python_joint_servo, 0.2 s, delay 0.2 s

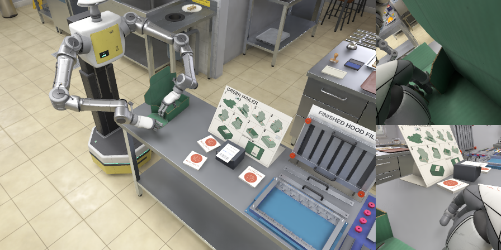R joints 53 54 -63 94 82 -25 33, 716 -143 60, -9 60 -79, 94 32 14, 30, tips 14 18 122, 16 82 123, 7 47 80, -11 43 71. L joints 70 37 -86 64 -49 55 105, 628 34 17, -10 -3 -99, 10 99 -4, 104, tips 9 11 133, 25 -114 134, 7 -112 135, -12 -113 132. Torso joints 746. Base. Camera 1723 -946 1245, -50 54 -68, 73 68 -1
right.servo_j([0.917, 0.950, -1.093, 1.649, 1.437, -0.441, 0.585])
right.gripper.move(0.030)
right.move_thumb(0.014, 0.018, 0.122)
right.move_index(0.016, 0.082, 0.123)
right.move_middle(0.007, 0.047, 0.080)
right.move_ring(-0.011, 0.043, 0.071)
left.servo_j([1.224, 0.649, -1.499, 1.110, -0.855, 0.959, 1.832])
left.gripper.move(0.104)
left.move_thumb(0.009, 0.011, 0.133)
left.move_index(0.025, -0.114, 0.134)
left.move_middle(0.007, -0.112, 0.135)
left.move_ring(-0.012, -0.113, 0.132)
torso.move(0.746)
base.move(0.000, 0.000, 0.000)

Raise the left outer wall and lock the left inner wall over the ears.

right.servo_j([0.742, 0.886, -0.867, 1.485, 1.903, -0.478, 0.085])
right.move_thumb(0.015, 0.018, 0.122)
right.move_ring(-0.011, 0.044, 0.072)
left.servo_j([1.217, 0.621, -1.515, 1.059, -0.851, 0.983, 1.826])
left.gripper.move(0.103)
left.move_thumb(0.009, 0.009, 0.134)
left.move_index(0.025, -0.112, 0.135)
left.move_middle(0.005, -0.113, 0.136)
left.move_ring(-0.013, -0.109, 0.133)
torso.move(0.745)
